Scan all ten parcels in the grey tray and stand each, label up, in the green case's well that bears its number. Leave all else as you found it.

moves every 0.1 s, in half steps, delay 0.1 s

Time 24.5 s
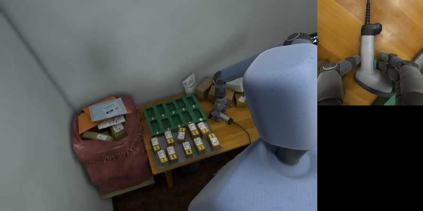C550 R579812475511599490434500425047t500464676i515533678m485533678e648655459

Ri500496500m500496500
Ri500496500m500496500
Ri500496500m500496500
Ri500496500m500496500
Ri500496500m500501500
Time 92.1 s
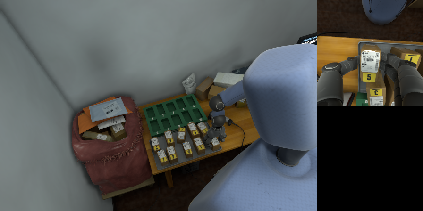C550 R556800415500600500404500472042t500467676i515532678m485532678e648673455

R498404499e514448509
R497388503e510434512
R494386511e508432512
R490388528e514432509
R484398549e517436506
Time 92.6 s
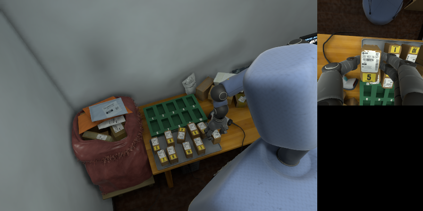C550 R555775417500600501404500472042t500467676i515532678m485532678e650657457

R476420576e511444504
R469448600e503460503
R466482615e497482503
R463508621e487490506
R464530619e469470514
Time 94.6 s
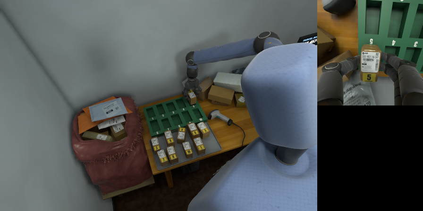C550 R528791511500600500404500472042t500467676i515532678m485532678e614655467

hold
hold
hold
hold
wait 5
R498500499
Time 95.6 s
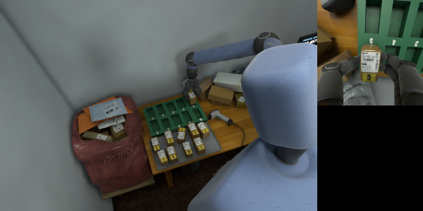C550 R528791511500600500404500472042t500467676i515532678m485532678e615655466

R496504500
R496506499
R499506497
R501506498
R501506498
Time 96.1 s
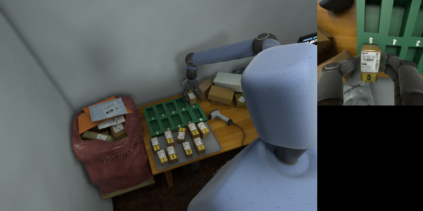C550 R527793512500600500404500472042t500467676i515532678m485532678e613656466

R501508496
R500508496
R499506497
R499506497
R501506498
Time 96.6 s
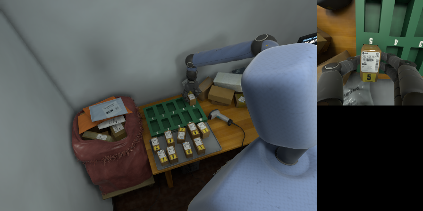C550 R527796512500600500404500472042t500467676i515532678m485532678e613658466

R501506498
R499506497
R500506496
R499506497
R499508497
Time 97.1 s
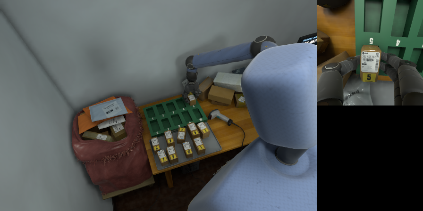C550 R528799512500600500404500472042t500467676i515532678m485532678e612660466

R499508497
R500508496
R499506497
R499504497
Rt500518495i500484495m500485495
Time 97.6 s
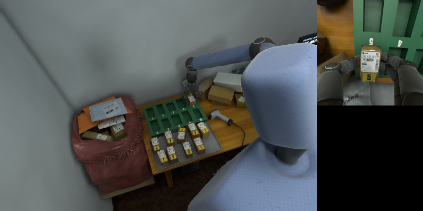C550 R528802512500600500404500472042t500467676i515531678m485531678e611661466

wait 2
Rt500509498i500492498m500493498
Rt500501500i500500501m500500501
Rt500499500i500502500m500502500
Rt500498500i500503500m500503500
Rt500497500i500504500m500504500
Ri500503500m500503500
hold
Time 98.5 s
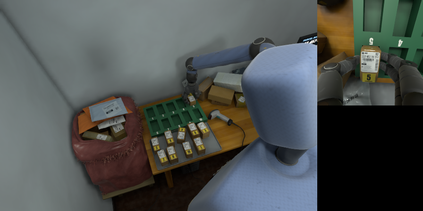C550 R527802512500600500404500472050t500463677i515535678m485535678e611661466

hold
R500488496i500501500
R500472496
R496444492
R487416482e516458504
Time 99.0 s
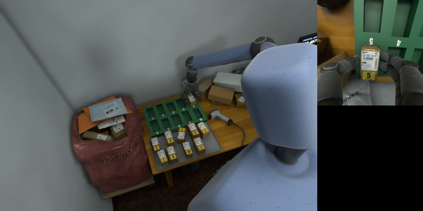C550 R527797511500600500404500472052t500462677i515537678m485536678e613659466

R470410461500502500500e507458505
R449428432e485472505
R428458407e469492503
R419488397498502499500e454510502
R417506392e442518502
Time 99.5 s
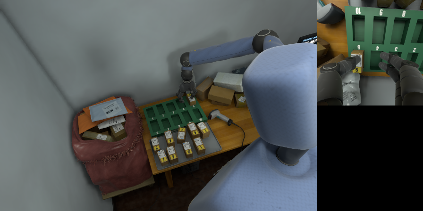C550 R514782493500600501404500473052t500462677i515537678m485536678e610652467

R417508392
R416508388
R415506389
R415508389500502500500e426524494
R417508390e418524491
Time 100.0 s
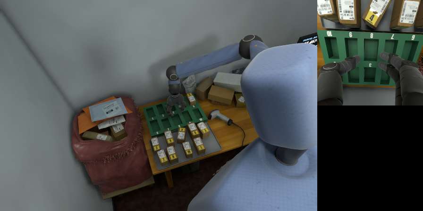C550 R492785465500600501403500474052t500462677i515537678m485536678e592658467

R416508388e415526487
R415508391e410526484
R417506392497502501500e411528480
R417506390e407524476
R419508391e392494475
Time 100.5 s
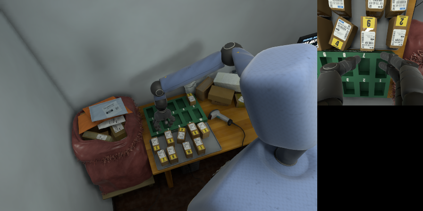C550 R470788437500600500403500475052t500462677i515537678m485536678e569664462

R421508398e397492472
R436504419e420500474
R462502447500502500500e456512481
R483498472e480508490
R490498486
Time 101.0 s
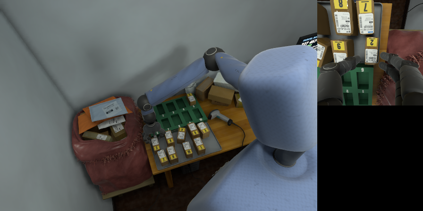C550 R457789419500600500403500476052t500462677i515537678m485536678e550663456

R495500492
R496498494
R498498495
hold
hold
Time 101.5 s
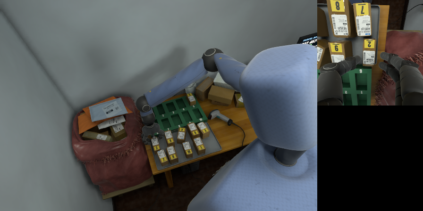C550 R456789418500600500403500476052t500462677i515537678m485536678e549663456

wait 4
R499500497
hold
hold
hold
R503504497500498500500t500498500i500502500m500502500
R504514495
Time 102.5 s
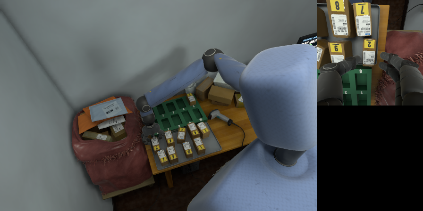C550 R456790418500600500403500476052t500462677i515537678m485536678e549664456

R504530495500498500500m500502500
R501540496
R501546498
R501546498
R501538496
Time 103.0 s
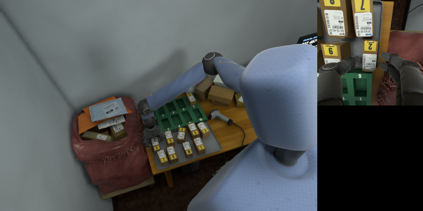C550 R457800418500600500403500475056t500460677i515539678m485538678e549671454

R499522497
R499510497
hold
hold
hold
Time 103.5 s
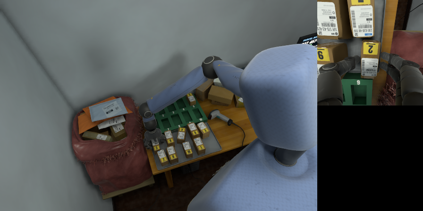C550 R457804418500600500403500475056t500460677i515539678m485538678e549673453

Rt500505500i500495500m500495500
hold
Rt500505500i500495500m500495500
Rt500505500i500494500m500495500
Rt500505500i500494500m500495500
Rt500500499i500494500m500495500
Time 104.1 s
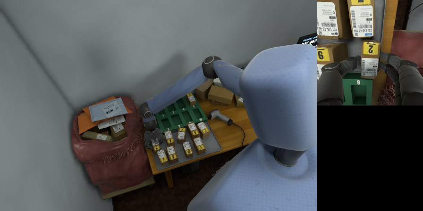C550 R457804418500600500403500475044t500466677i515532678m485532678e549673453

Rt500505499i500497499m500497499
Rt500512497i500493498m500493498
Rt500520494i500489496m500489496
Rt500519494i500487496m500487496
Rt500519494i500485496m500486496
hold
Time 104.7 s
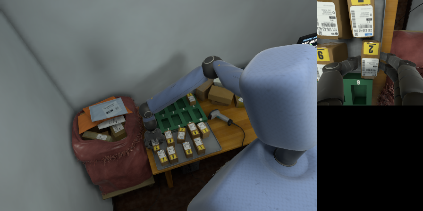C550 R457804418500600500403500475040t500468676i515531678m485531678e549673453

R499490497e497492501
R499476497e498480506
R500450504
R502426518
R505420544500498500500
R509442578
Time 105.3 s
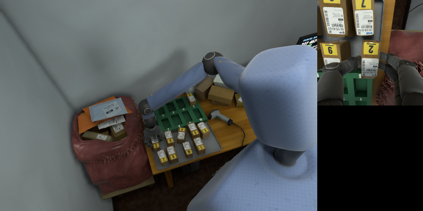C550 R457793421499600500403499475040t500468676i515531678m485531678e552664457

R512468605
R513486620e533478514
R512496622e524480511
R512500622e516484508
R513502620502498501500
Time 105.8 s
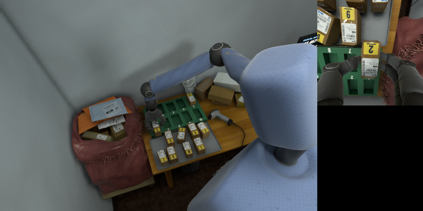C550 R460788450500600499404500474040t500468676i515531678m485531678e559658461

R515500621
R516500623
R514500623
R514500618503498499500e477498493
R511502607e469500491
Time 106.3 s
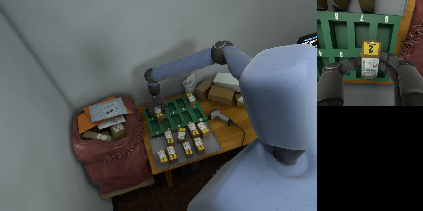C550 R464789482500600499404499473040t500468676i515531678m485531678e560657461

R508506582
R504514542
R502514511
R502510501
hold
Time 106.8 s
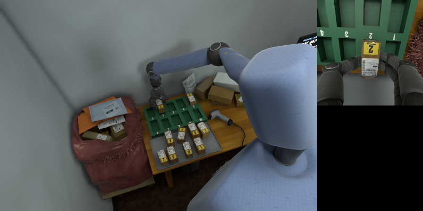C550 R465793498500600500404500472040t500468676i515531678m485531678e556658460

R501500498
hold
hold
hold
hold
hold
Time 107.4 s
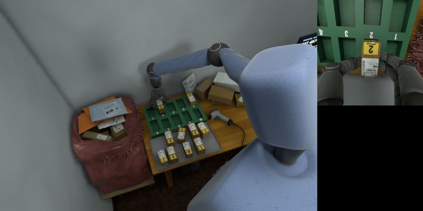C550 R465793498500600500404500472040t500468676i515531678m485531678e557659460

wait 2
R500496496
hold
R499496497
R499496497
R499498497
R499500497
R499504497499500502500
R500506496
R500508496
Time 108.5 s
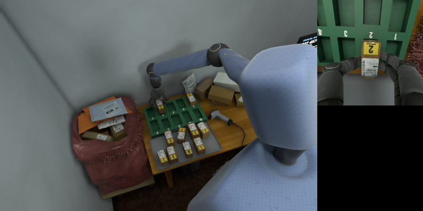C550 R465794498499600500404499472040t500468676i515531678m485531678e557660459

R500508496
R499508497
R501506498
R501506496
R500506496
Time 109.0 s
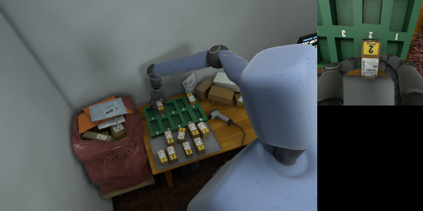C550 R465797498499600500404499472040t500468676i515531678m485531678e556662459

R500508496
R499508497
R501508498
R499506497
R499506497
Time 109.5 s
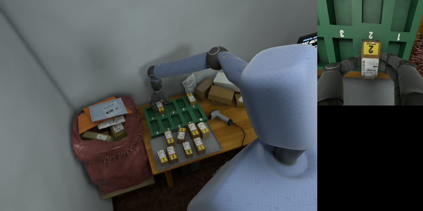C550 R465800498499600500404499472040t500468676i515531678m485531678e555664458

R499506497
R500508496
R500508496
R501508496
R501506498
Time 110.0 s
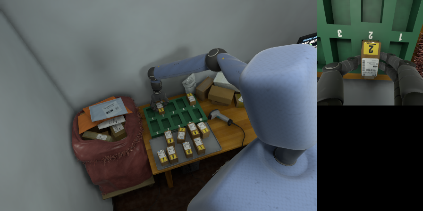C550 R465803497499600500404499472040t500468676i515531678m485531678e554666457

R501504498
hold
R501496498
hold
hold
hold
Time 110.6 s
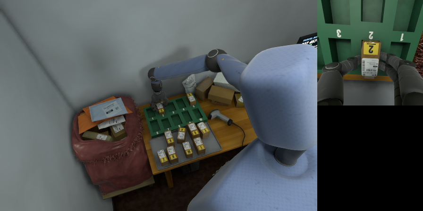C550 R465804498499600500404499472040t500468676i515531678m485531678e554666457

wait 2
Rt500509498i500492498m500493498
Rt500501500i500499500m500499500
Rt500499500i500502500m500501500
Rt500497500i500503500m500503500
Rt500497500i500504500m500504500
Rt500492500i500508500m500508500
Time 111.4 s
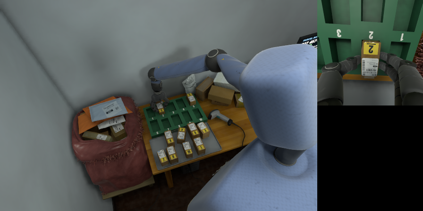C550 R465804498499600500404499472046t500465677i515533678m485533678e554666457

Rt500492500m500506500
Rt500495500
Rm500502500
hold
R499488497
R500472496
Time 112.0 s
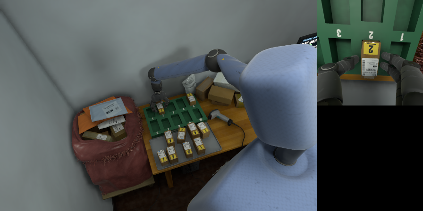C550 R465804498499600500404499472060t500458677i515541678m485540678e554666457

R507446488
R519422471
R540422444
R559450415e582470526
R575480396e586486521
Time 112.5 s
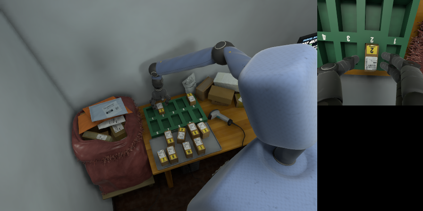C550 R471789490499600501404499472060t500458677i515541678m485540678e570656464

R580494389e584498516
R581500387e581506511
R581502385499500497500e576508507
R583502386e569510504
R583502386e568512502
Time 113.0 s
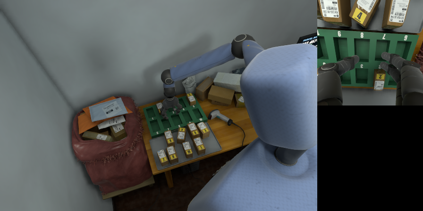C550 R492788462499600502404500472060t500458677i515541678m485540678e592655467

R583500386e564510500
R583500386496498499500e558510498
R581502387
R581502387
R580500389499500497500e546516496
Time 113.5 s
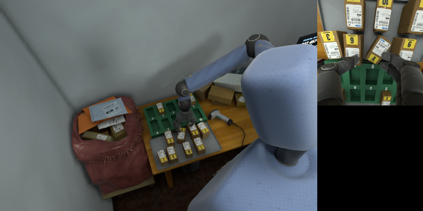C550 R513788433499600501404499471060t500458677i515541678m485540678e608658466

R575500396e536512496
R561500416
R537500446
R520498469
R508498484
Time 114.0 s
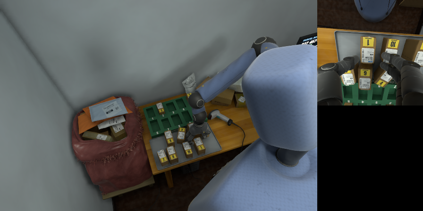C550 R529788413500600501404500471060t500458677i515541678m485540678e613661466

R506498489
hold
R501498496
hold
hold
hold
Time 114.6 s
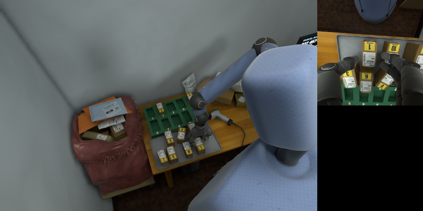C550 R530789412500600500404500471060t500458677i515541678m485540678e614661466

R501504498
R503514499
R503526499
R501536498
R501542498
R501542498e507524494
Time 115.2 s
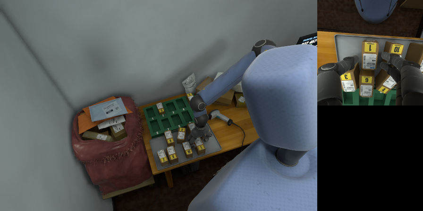C550 R531795412501600500404501471060t500458677i515541678m485540678e614667464

R498532499e506518496
R499522497e508514496
R500510496e511510498
Re509500499
R499500497
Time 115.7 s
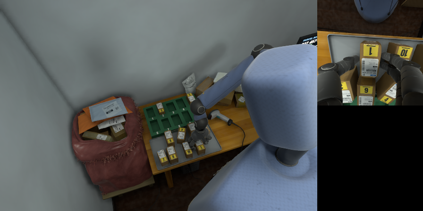C550 R531802412500600500404500471059t500458677i515541678m485539678e614670464

hold
Rt500504500i500495500m500497501
Rt500505500m500496500
Rt500505500i500495500m500495500
Rt500505500i500494500m500495500
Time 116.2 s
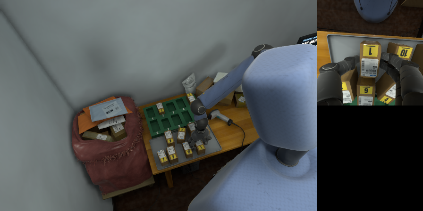C550 R531802412500600500404500471051t500462677i515536678m485536678e614670464

Rt500501500i500494500m500495500
Ri500499500m500499500
Rt500508498i500495498m500495498
Rt500515496i500491497m500491497
Rt500520495i500486497m500487497
Ri500487497m500487497
R499494497i500486497m500486497
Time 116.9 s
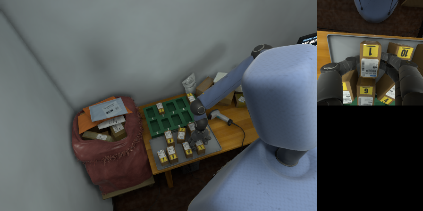C550 R531802412500600500404500471046t500465676i515534678m485534678e614670464

R499480497
R499460497
R499430497e507456509
R497406497e506438513
R490390503500500500500e506428513
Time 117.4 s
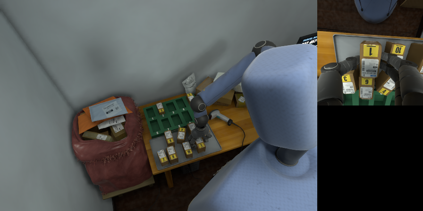C550 R531789412500600501404500471046t500465676i515534678m485534678e615662465

R483386511e504422512
R469392525
R453402540
R431430558
R415456573e455454507
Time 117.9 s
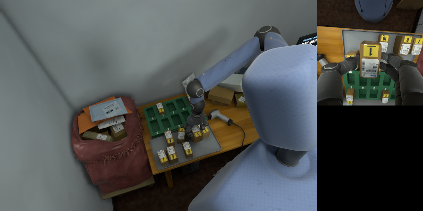C550 R521764421500600500404500471046t500465676i515534678m485534678e611644468

R408490581e434450505
R404508586e433466503
R404522586e434496501
R407532583
R409534583e429522495
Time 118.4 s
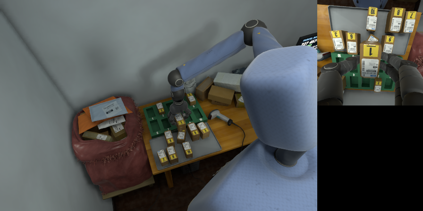C550 R496768443501600499404501471046t500465676i515534678m485534678e592640468

R408530587e428518492
R406536585e419526489
R407540583e416536486
R406532585e415528481
R409534583e407528476
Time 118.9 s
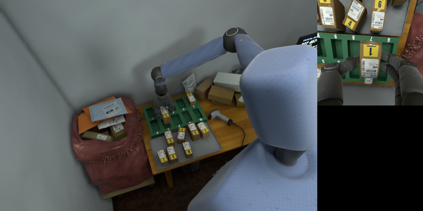C550 R471777466501600499404500471046t500465676i515534678m485534678e570645465

R409534583e396534470
R407536583e391540461
R413536579e389542454
R422532571
R452528544
